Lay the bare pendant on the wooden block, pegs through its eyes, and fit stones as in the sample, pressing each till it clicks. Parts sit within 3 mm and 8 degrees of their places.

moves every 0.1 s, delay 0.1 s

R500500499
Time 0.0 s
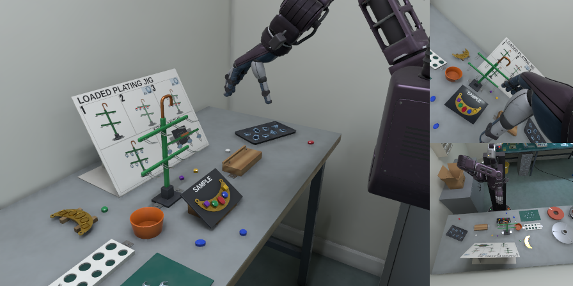C525 R518556434500600500417500555081t513490603i518589604m503590605r489590602l476588586e584492468

Rm500499500
Ri498500500m500484499r500491501l500498501
Ri496500500m500463488r500464495l502480506
Ri496500500m501452468r502446473l505455497
Ri497500500m502464463r502456456l506448473
Rm502483472l504466460
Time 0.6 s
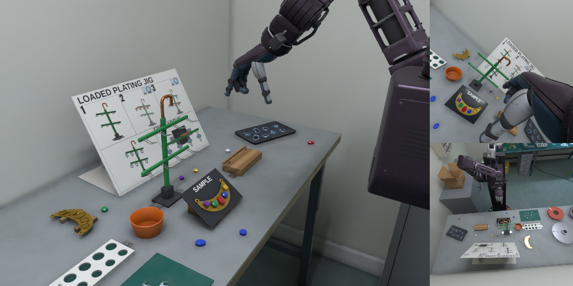C525 R518556434500600500417500555062t513490603i514589604m504541578r491537578l480544583e584492468

Rm501496488
Rm500499494l500500487
Rm500500496r500500498l501500498
Rr500500498l500500498 B503500502
B512499506
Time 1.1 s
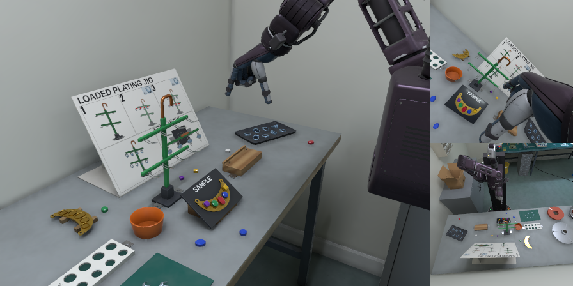C525 R518556434500600500417500555061t513489603i513589604m505537563r491533558l482532552e583492468

Rr500500498 B524498512
B536497519
B548497525
Rr500500499 B556496529
B562496532
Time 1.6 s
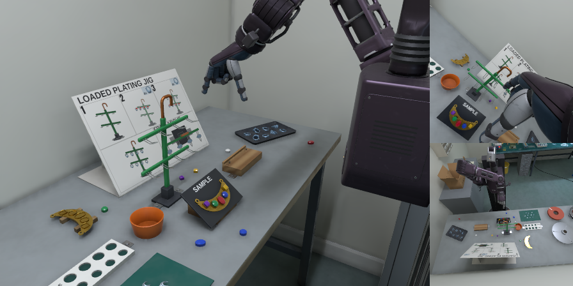C525 R499556440500600500413500549061t513489603i513589604m505537563r491533556l482532550e562492478

B566496534
B567496535
B567496535
B563496533
B558496530
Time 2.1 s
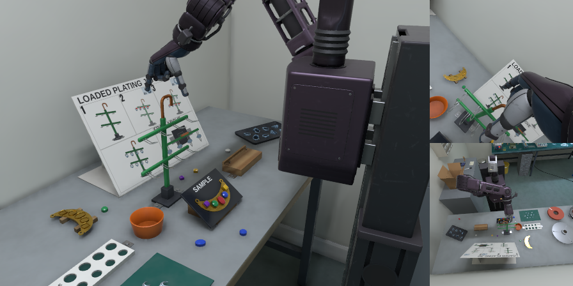C525 R466556446500600500408500538061t513489603i513589604m505537563r491533556l482532550e524492492

B550496526
B540497521
B529498515
B516499508
hold
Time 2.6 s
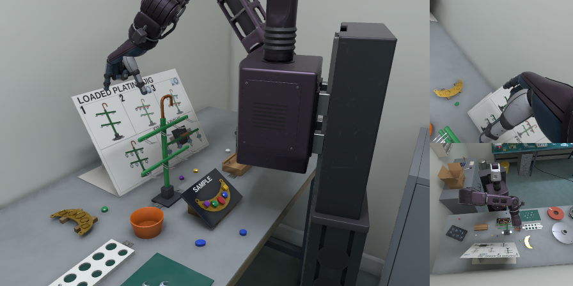C525 R447556448500600500405501532061t513489603i513589604m505537563r491533556l482532550e502492497

hold
hold
hold
hold
R500500499
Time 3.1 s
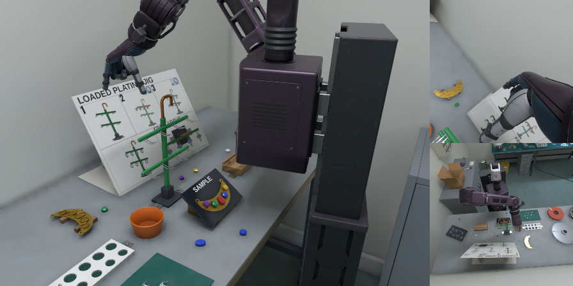C525 R448556448500600500405500532061t513489603i513589604m505537563r491533556l482532550e502492497

R502502495497501499500
R505505489492503497500e498501499
R507509482486507493500e496502499
R510511475480511490500e494503498
R513512466473515486500e492505499
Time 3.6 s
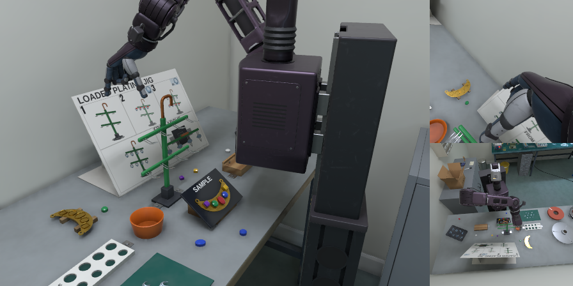C525 R450559441507598483409513538061t513489603i513589604m505537563r491533556l482532550e500493497

R516511458467519482500e490506499
R516507452463524478500e488507498
R515501447459530474500e487509498
R512494444456537469500e486511498
R507486443454543463500e484512498
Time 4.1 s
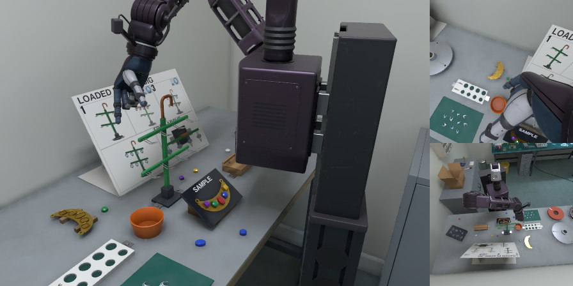C525 R458560417517563424444570546061t513489603i513589604m505537563r491533556l482532550e495496496

R498479446454547458500e483513498
R487474452455551452500e483514497
R476473459455555447500
R465476470457557442500
R457483482458559439500
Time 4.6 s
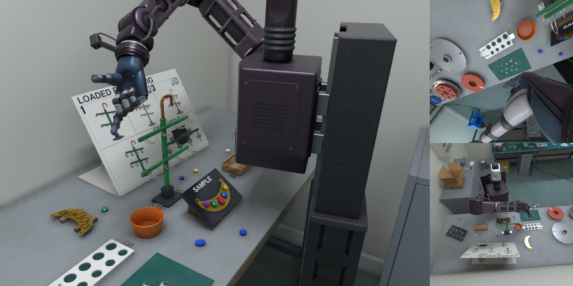C525 R449546395460502408536592486061t513489603i513589604m505537563r491533556l482532550e487502493

R452492493459559436500
R451503503461559435500
R455516511463558436500
R461527517467556438500e485518495
R470536521469555440500e486518496
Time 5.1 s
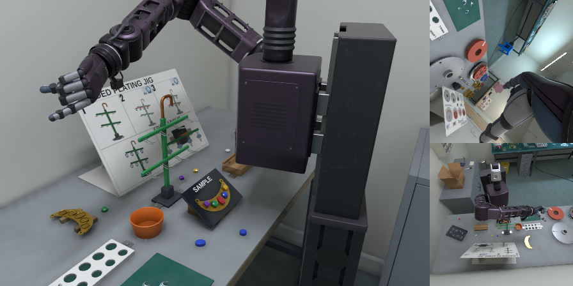C525 R425551398413538470534504406061t513489603i513589604m505537563r491533556l482532550e480510491

R480541523473553444500e487517496
R491543522477551449500e489516495
R499542521481547453500e490515495
R506540518484543458500e492513495
R510535516488538465500
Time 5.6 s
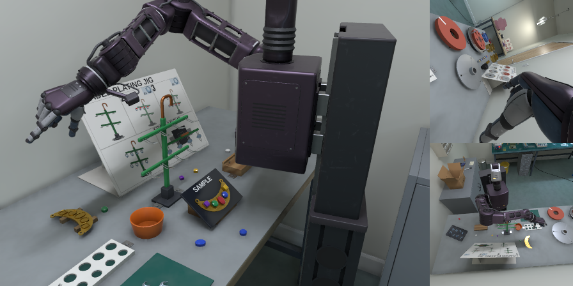C525 R422572410461592500444477421061t513489603i513589604m505537563r491533556l482532550e474518489

R513529513492532471500
R513523510495526476500
R512517506497520482500
R509511504499513488500
R506506502500507494500
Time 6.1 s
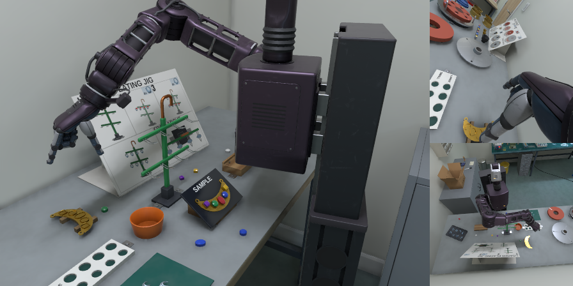C525 R429583415498600500412498452061t513489603i513589604m505537563r491533556l482532550e472522488

hold
R501500499
hold
hold
hold
hold
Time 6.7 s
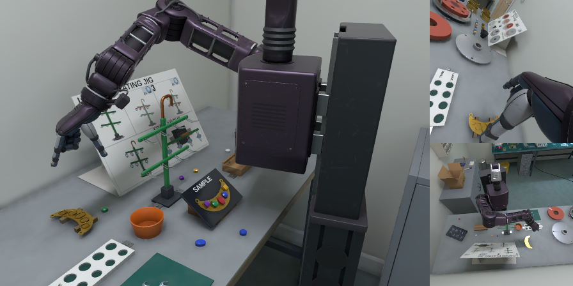C525 R429584415500600500411500454061t513489603i513589604m505537562r491533556l482532550e472522487

hold
R501499499
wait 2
R501500499
hold
R500501500t500504501i500496501
R496507502500496499500t500509499i499490498
R491515506499491499500t500511497i500487494
R486526511499487500500t500513490i500486486
R483534515500484500500t500512488i500491490
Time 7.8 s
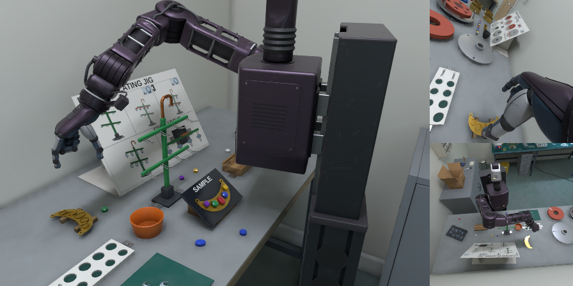C525 R427587416501600500415500448044t513500602i513576601m505537562r491533556l482532550e471527490

R481542517500482500500t500509498i500494500m500500499r500501499l501500499e492535514
R482546517500482500500t500501497i500499498m499500500l501500500e493538512
R484551517500483501500t500503498i501498498m500500499e494541510
R488552517500485501500t501512496i502488494m500500498r500500498l500501499
R493548514500487501500t500498498i500501498m501500500r500500501l500501500
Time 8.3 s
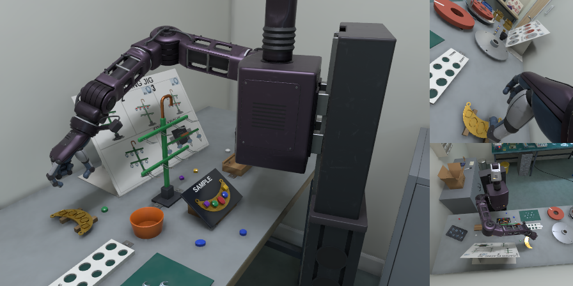C525 R419609424501600500433500426029t513510593i513567592m505537562r491534555l482532550e467545496

R497544512500489500500t499498498m500500501r500500501
R499534507500492500500t499495498r500500501l500500501
R500526503
R500514500
R501506499
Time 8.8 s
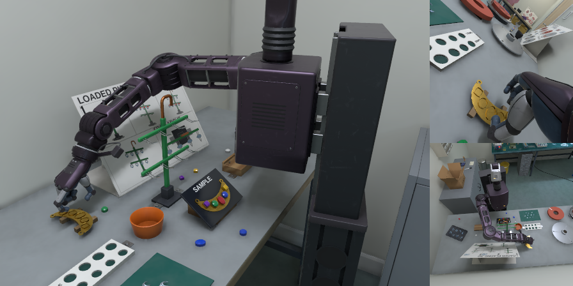C525 R417626429501600499443500418029t513510591i513569591m505537562r492534556l482533550e468559497

hold
hold
hold
R501506502
R501512504501501501500
R501516504e500506499
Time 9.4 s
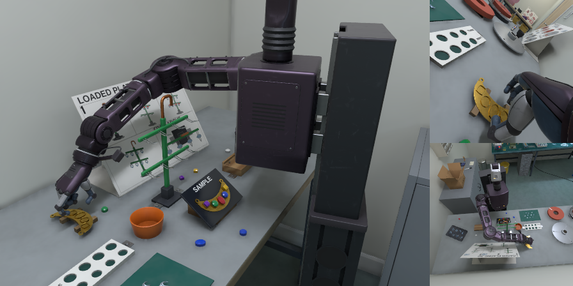C525 R417629429501600500443500418030t513510591i513569591m505537562r492534556l482533550e468561498

R501515501e499505496
R501512499
R501509499
R500505500
hold
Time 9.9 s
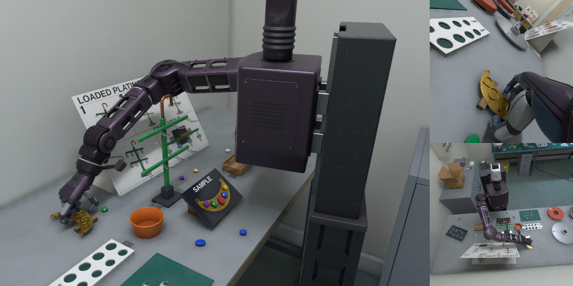C525 R417635430500600500442500418030t513510591i513569591m505537562r492534556l482533550e468563497

hold
Rt500503500i500495501
Rt501505500
Ri500495500
Rt501504500i501495500
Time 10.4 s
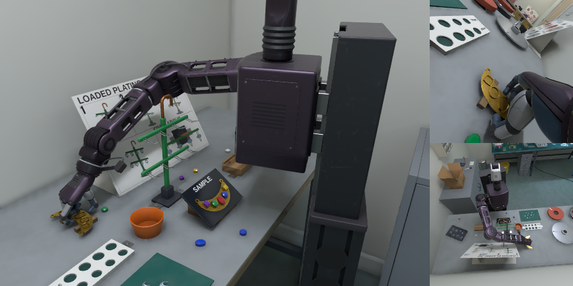C525 R417635430500600500442500418023t513514591i513564592m505537562r492534556l482533550e468563497

Ri501495500
Rt500501500i500499500
Rt500500499i500498499
Rt500503499i501496498m500500497r500500497l500500498
Rt500504499i501494498l501500498
Rt500505499i501493498
Rt501506499m500500497r500500498l501500498
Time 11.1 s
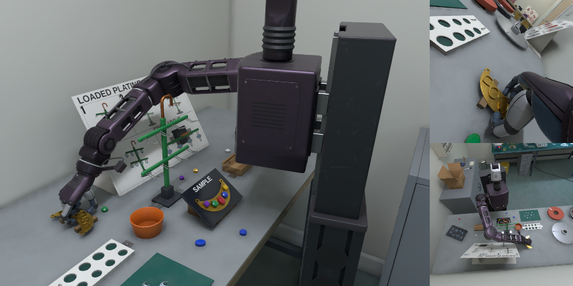C525 R417635430500600500442500418020t513516590i514561591m505537560r492534553l482533548e468563497

Rr500500498
Rm500500497r500500498l500500498
R501500499t500506499m500500497r500500498l500500498
Rt500503499i501497499m500500499r500500499l500500499
Rt500499500i500499500m500500502r500500501l500500501
Rt500497500i500502500m500500502
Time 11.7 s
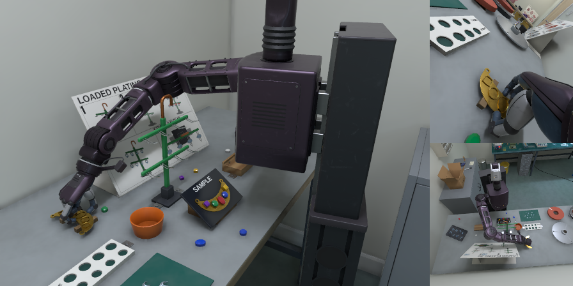C525 R417635430500600500442500418020t514516591i514561591m505537556r492534550l482533546e468563497

Rt499495500i499504500
Rt499496500
Ri499503500
Ri500502500m500500503r500500502l500500501
Rm500500504
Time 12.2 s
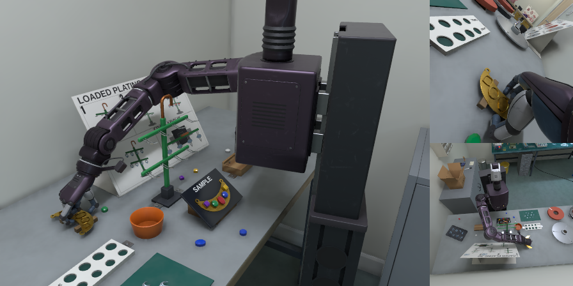C525 R417635430500600500442500418027t513511591i513566591m505537558r492534552l482533547e468563497

R501499499i500501500l500499502
R501498499m500500502r500500502l500500501
R501497499t501505500i501495500l501500502
Rm500500501
Ri500495500
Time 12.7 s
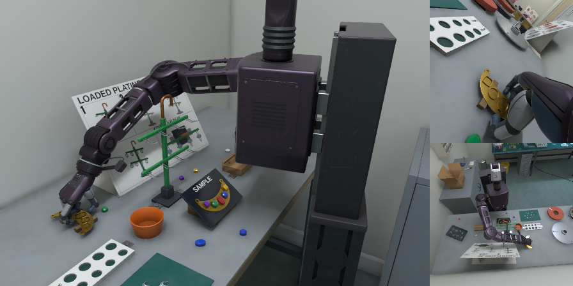C525 R417634430500600500442500418023t513514591i514563591m505537562r492534555l482533550e468563497

Rt500503500i500495500
R500500500t499498500i500495500
Rt499499500i500499500
Rt500502499i501497499m500500498r500500498l500500498
Rt500504499i500498499m500500497
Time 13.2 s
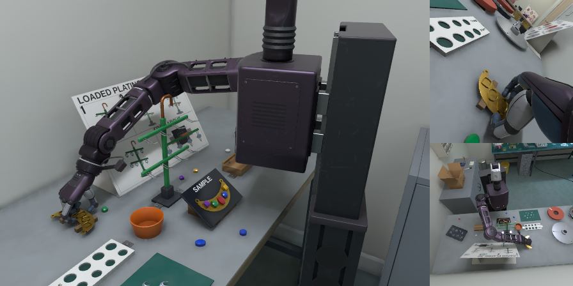C525 R417634430500600500442500418021t513514591i514560591m505537562r492534555l482533550e468563497

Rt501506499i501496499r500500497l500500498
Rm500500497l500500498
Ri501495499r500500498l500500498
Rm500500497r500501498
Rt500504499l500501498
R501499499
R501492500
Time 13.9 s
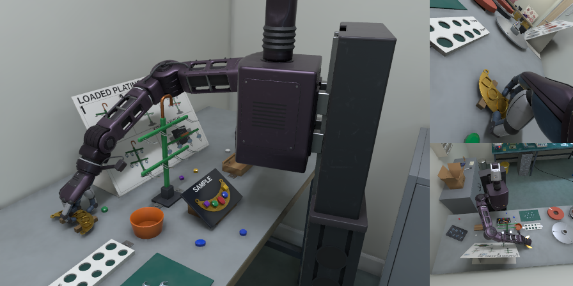C525 R417634430500600500442500418020t514516591i514561592m505537556r492534551l482534545e468563497

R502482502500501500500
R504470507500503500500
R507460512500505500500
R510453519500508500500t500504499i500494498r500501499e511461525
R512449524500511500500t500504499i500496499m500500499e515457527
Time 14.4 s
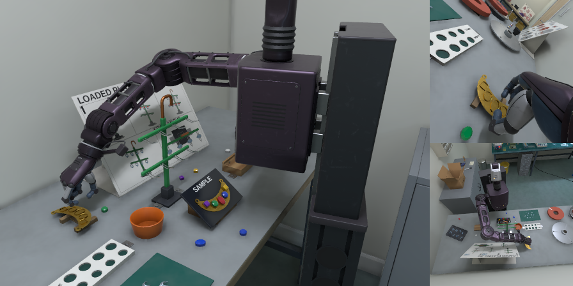C525 R419620435500600500437500422014t514520590i515555590m505537556r492535550l482534545e470551504

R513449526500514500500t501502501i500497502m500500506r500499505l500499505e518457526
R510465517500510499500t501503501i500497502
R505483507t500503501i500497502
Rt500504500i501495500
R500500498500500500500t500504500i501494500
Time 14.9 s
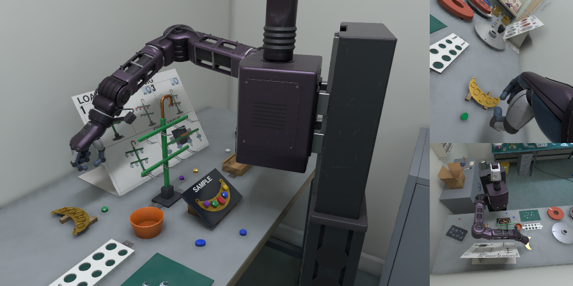C525 R423606442500600500428500431006t514525591i515550592m505537562r492534555l482533550e475540511

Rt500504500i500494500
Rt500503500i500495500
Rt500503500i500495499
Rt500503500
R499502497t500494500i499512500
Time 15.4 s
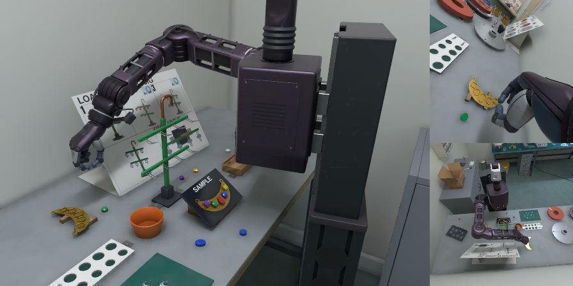C525 R423606442500600500428500431000t514529591i516543592m505537562r492534555l482533550e475540511

R496508493500499500500t499483500i497523500
R492516487500498500500t498481500
R488525481501497500500t498487500i498515499
R486531477501497500500
R487534478500497501500t500498500
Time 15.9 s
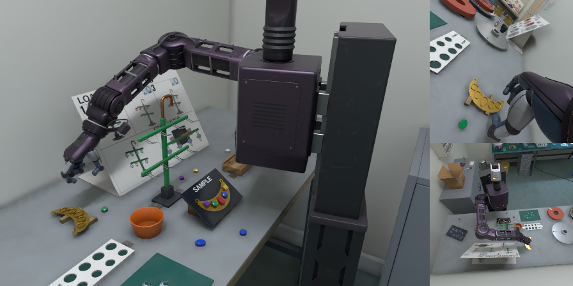C525 R419615436501600500430501428028t512511591i513567592m505537562r492534555l482533550e470547504

R490532482500498501500
R495528489e494518485
R498521494
R500511498
hold
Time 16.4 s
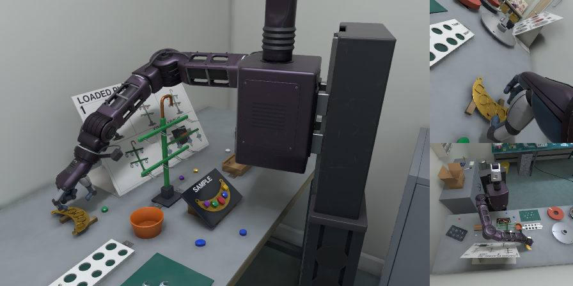C525 R416626431500600500431500427030t513510591i513569591m505537562r492534555l482533550e467555497

hold
R501506500
R501513500
R501517500
R500515499
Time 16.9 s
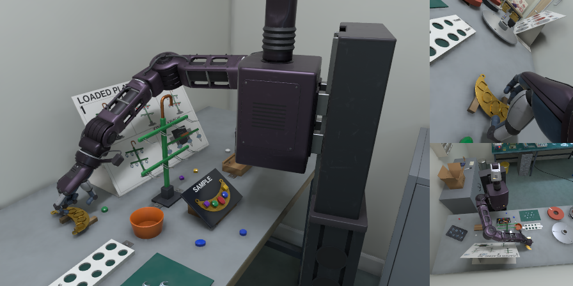C525 R416631431500600500431500427030t513510591i513569591m505537562r492534555l482533550e467558497

R500512500
R501509499
hold
R500501499
hold
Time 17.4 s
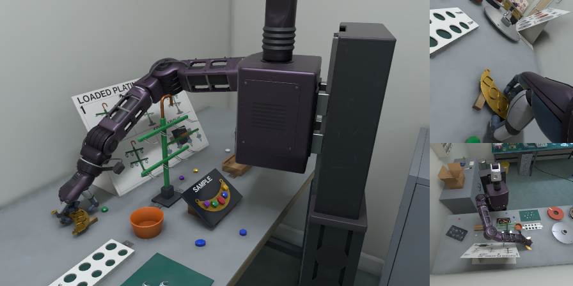C525 R416634431500600500431500427030t513510591i513569591m505537562r492534555l482533550e467561496

Rt501505500i501495500
Rt501506499
Ri501495500
Ri500495500
Rt500502500i500495500
Rt499500500i499500500
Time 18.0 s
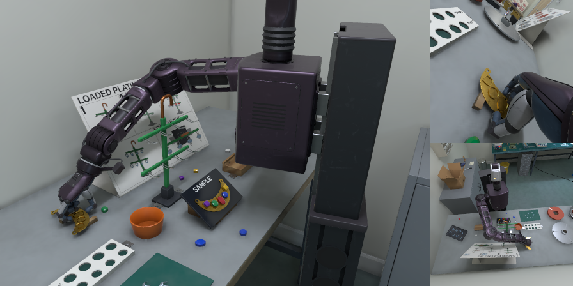C525 R416634431500600500431500427021t514516590i514562592m505537562r492534555l482533550e467561496

Ri500498499
Rt500502500i501497499m500500498r500500498l500500498
Rm500500497
Rt501504499i501495499r500500497l501500498
Rm500500497l501500498
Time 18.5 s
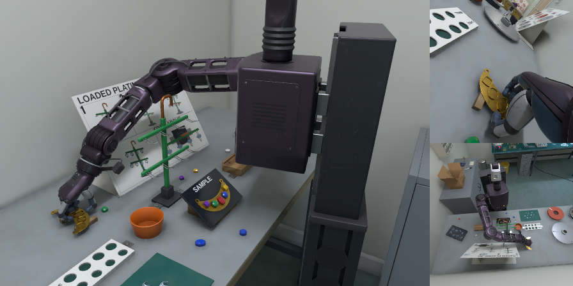C525 R416634431500600500431500427020t514516590i514561591m505537559r492534553l482533548e467561496

Rt500504499i500495499r500500498
Rt500504499m500500497r500500498l500500498
hold
R501499499r500501499l500501499
R501497499
R501494499
R500492500
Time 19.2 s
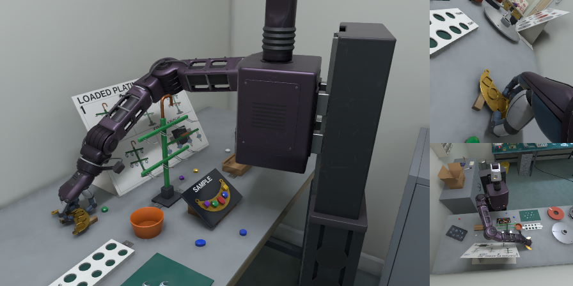C525 R416633431500600500431500427019t514517590i514561592m505537556r492534550l482534546e467561497

R500489500
R501488499r499501499l500500499
R501489499
hold
hold
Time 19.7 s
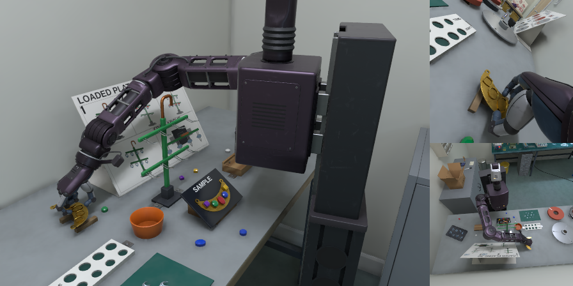C525 R416629431500600500431500427019t514517590i514561592m505537556r491535550l482534545e468558498

R501499499
hold
R501498499
R501492500e500493501
R502483502500501500500e501486504
R504472506500502500500
R506463511500504500500
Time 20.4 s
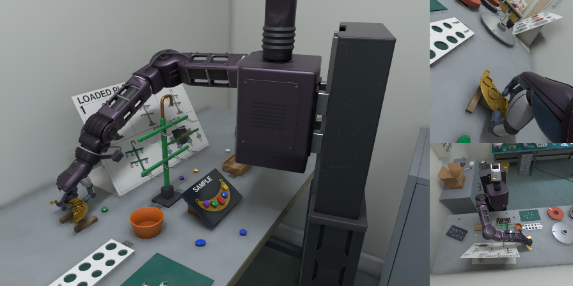C525 R416623432500600500430500428019t514517590i514561592m505537556r491535550l482534545e468553499

R510456518500506500500e511466521
R513451523500509500500
R516450526500511500500
R518450526500513499500
R519451527500514499500
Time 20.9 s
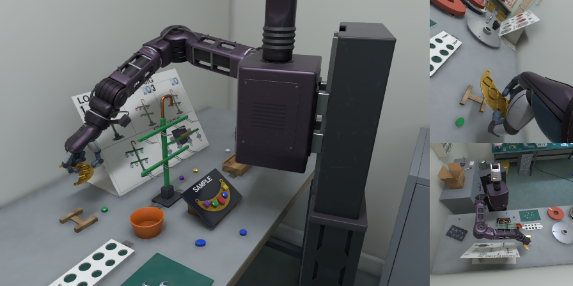C525 R422601443499600500420499439019t514517590i514561592m505537556r491535550l482534545e476537511

R519452527500515499500e527465522
R517453530500516500500e530466521
R516454532500517500500
R514459534500517499500
R511464535500517499500
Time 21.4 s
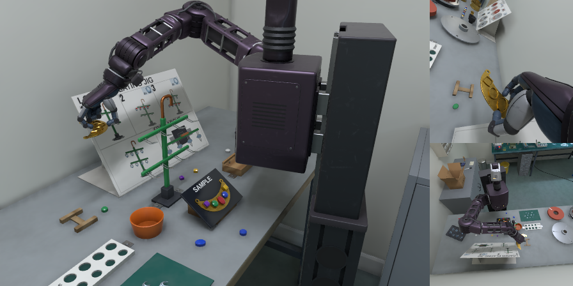C525 R430580458499600499407499462019t514517590i514561592m505537556r491535550l482534545e490522522

R509472531501515499500
R507479524501512499500
R504488513
R501495505
hold
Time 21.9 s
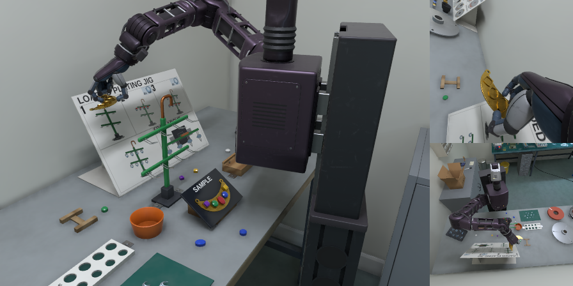C525 R433571469500600500403500478019t514517590i514561592m505537556r491535550l482534545e498519526

hold
hold
B497500497
B490500487
B479500472
B468500456
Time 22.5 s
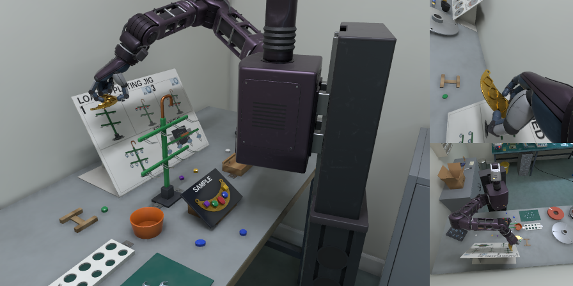C525 R435571471501600500402501480019t514517590i514561592m505537556r491535550l482534545e505518527

B459500443
R503498498500500501500 B452500434
B446501428
B444501425
B444502424
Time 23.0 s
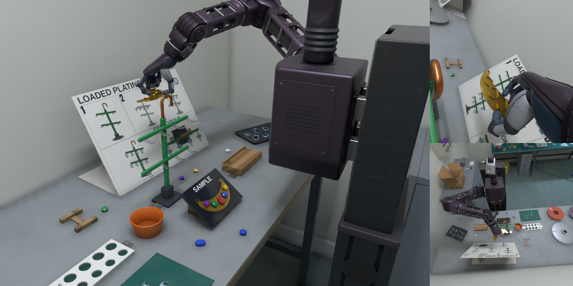C525 R470571485500600500400500502019t514517590i514561592m505537556r491535550l482534545e552519524

B447502427
B452501434
B459500445
B468500458
B480500472
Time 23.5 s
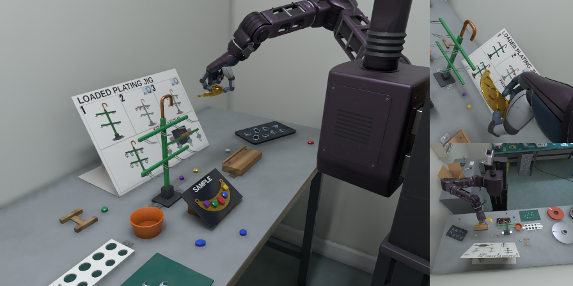C525 R508571491500600500403500525019t514517590i514561592m505537556r491535550l482534545e594519511

B491500486
hold
hold
hold
hold
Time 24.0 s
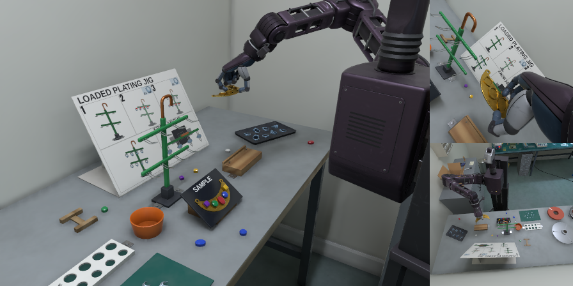C525 R513571492500600500404500529019t514517590i514561592m505537556r491535550l482534545e599519509

hold
hold
hold
R502507500500501500500
R505515502500503500500
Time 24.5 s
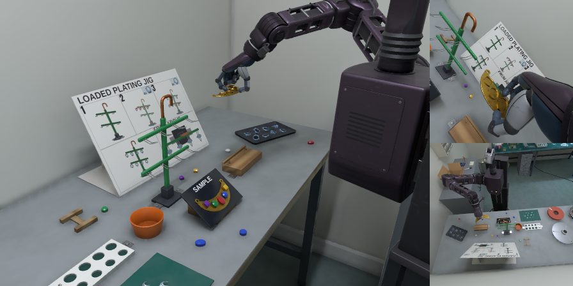C525 R513571491500600500404500529019t514517590i514561592m505537556r491535550l482534545e599519509

R508527505500505500500
R510535507500506500500
R513544509500508500500
R515549510500508500500e504524510
R516554510500509500500e503528510
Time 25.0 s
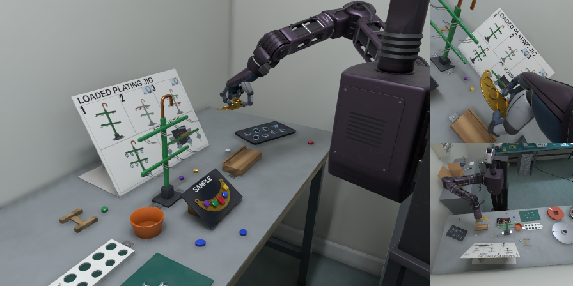C525 R518587495500600500408500538019t514517590i514561592m505537556r491535550l482534545e601528513

R516553510501508500500
R516554510501508499500
R515553511500507500500
R512550509500506500500e503534506
R510545507500505500500e502530504
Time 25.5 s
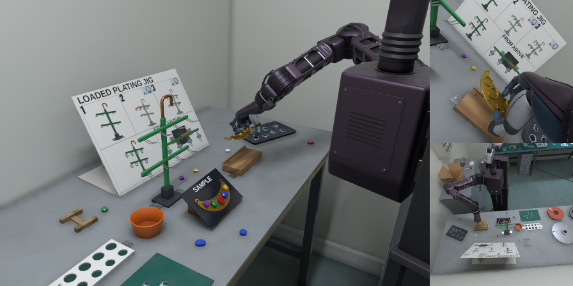C525 R525613501500600500413500550019t514517590i514561592m505537556r491535550l482534545e602544517

R506534503e500524502
R503526501e499519501
R501514500e498509500
Re499502500
hold
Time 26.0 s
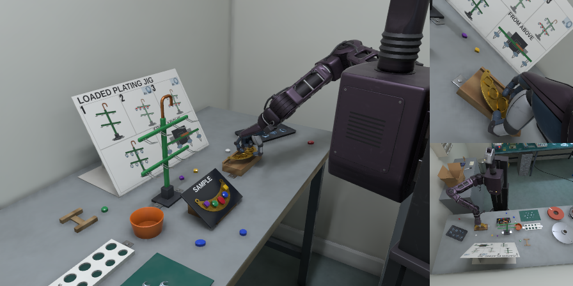C525 R528626502500600500415500552019t514517590i514561592m505537556r491535550l482534545e602551518

hold
hold
R500500499501500500500
R500501499501499500500
R500502499
R500502499500499500500
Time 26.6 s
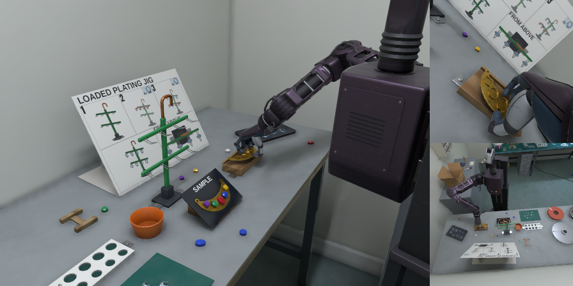C525 R528627502500600500414500552019t514517590i514561592m505537556r491535550l482534545e602552518

R500502499i501494498m500500499
R500503499
R500503499
R500503499
R500503499
